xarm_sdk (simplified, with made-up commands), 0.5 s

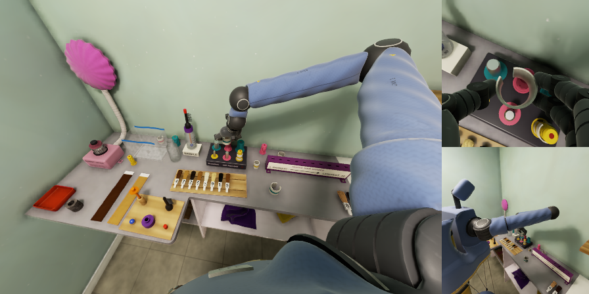R 744 -280 189, 56 -7 -83, -11 -99 1, 44, tips 0 -34 176, 15 33 178, -15 33 178. Head -19 44. Camera 134 -34 756, 68 -23 -70, -33 -95 0
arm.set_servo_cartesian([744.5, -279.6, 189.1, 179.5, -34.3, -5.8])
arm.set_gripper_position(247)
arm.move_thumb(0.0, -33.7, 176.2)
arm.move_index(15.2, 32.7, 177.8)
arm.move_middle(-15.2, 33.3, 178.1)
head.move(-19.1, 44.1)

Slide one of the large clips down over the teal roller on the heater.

arm.set_servo_cartesian([740.7, -371.7, 185.2, 178.8, -33.9, -11.0])
arm.set_gripper_position(166)
arm.move_thumb(0.0, -14.3, 170.7)
arm.move_index(15.2, 17.9, 174.0)
arm.move_middle(-15.2, 17.6, 174.2)
